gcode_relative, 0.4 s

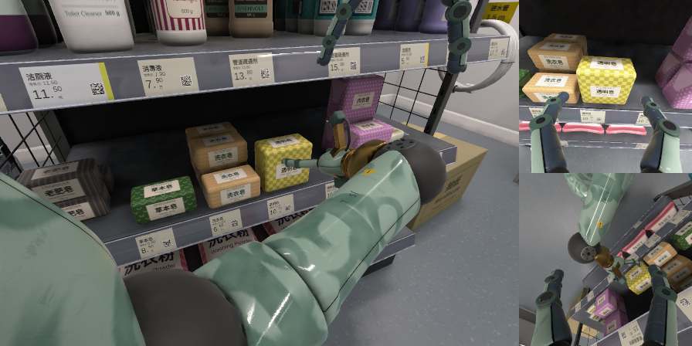R 365 18 274, 0 0 -100, 0 100 0, 83, tips 0 -50 96, 0 49 97. L 483 87 107, 66 66 -36, 71 -71 0, 74, tips 0 43 97, 0 -42 97. Camera 124 32 304, 78 31 -54, 37 -93 0

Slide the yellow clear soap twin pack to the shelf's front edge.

T2 G91 G1 X-6.8 Y-6.7 Z-1.5 A-0.1 B0.5 C-0.1 S83.2
